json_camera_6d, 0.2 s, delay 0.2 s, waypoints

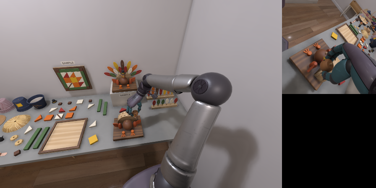R -40 123 693, 2 77 64, -87 33 -37, 32, tips 15 22 124, 24 69 125, 7 69 126, -10 43 56, -22 42 51. Base. Head -20 40. Camera 681, 0 -77 -64
{"arm": {"position": [-0.040, 0.123, 0.693], "rotation": [0.493, 0.551, -0.674, -0.870, 0.328, -0.368], "gripper": 0.032, "thumb": [0.015, 0.022, 0.124], "index": [0.024, 0.069, 0.125], "middle": [0.007, 0.069, 0.126], "ring": [-0.010, 0.043, 0.056], "little": [-0.022, 0.042, 0.051]}, "base": [0.000, 0.000, 0.000], "head": [-0.342, 0.697]}

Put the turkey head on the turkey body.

{"arm": {"position": [-0.070, 0.135, 0.670], "rotation": [0.766, 0.402, -0.502, -0.643, 0.503, -0.578], "gripper": 0.017, "thumb": [0.018, 0.035, 0.121], "index": [0.022, 0.062, 0.123], "middle": [0.007, 0.063, 0.123], "ring": [-0.010, 0.043, 0.056], "little": [-0.021, 0.041, 0.052]}, "base": [0.000, 0.001, 0.000], "head": [-0.339, 0.699]}
